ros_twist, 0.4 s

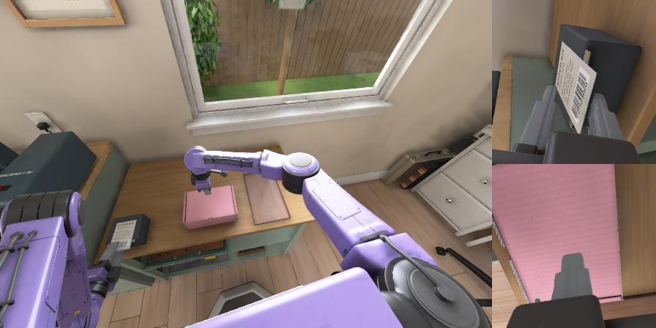R 545 38 137, 0 0 -100, 100 -8 0, 0. L 415 395 89, 94 -6 -34, -34 2 -94, 36. Base. Camera 127 -20 751, 64 -18 -75, -26 -96 0

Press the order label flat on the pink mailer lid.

right_twist: {linear: {x: 0.009, y: -0.001, z: 0.002}, angular: {x: 0.00, y: 0.01, z: 0.00}}
right_gripper: {position: 0.000}
left_twist: {linear: {x: 0.001, y: 0.001, z: -0.002}, angular: {x: 0.00, y: 0.00, z: 0.00}}
left_gripper: {position: 0.000}
cmd_vel: {linear: {x: 0.000, y: 0.000}, angular: {z: 0.000}}
